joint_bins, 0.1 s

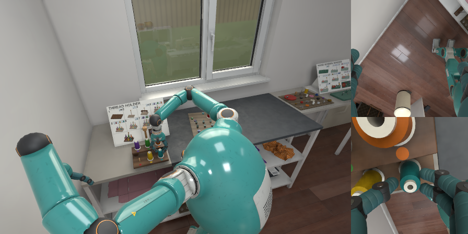R joints 110 49 -87 111 94 -77 -137, 422 -54 79, -1 1 -100, -75 -66 1, 28, tips 0 -24 145, 12 21 146, -12 21 147. L joints 68 128 -30 101 -55 105 -79, 316 484 359, 0 0 -100, 0 -100 0, 126, tips 0 75 145, 12 -74 147, -12 -74 147. Torso joints 432. Base. Camera -195 528 892, 52 -65 -56, -80 -60 -6

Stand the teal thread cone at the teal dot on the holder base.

133 134 132 131 135 122 132 88 128 128 128 128 129 128 128 128 128 128 128 128 128 128 128 128 255 128 128 128 128 128 128 128 128 128 128 128 128 128
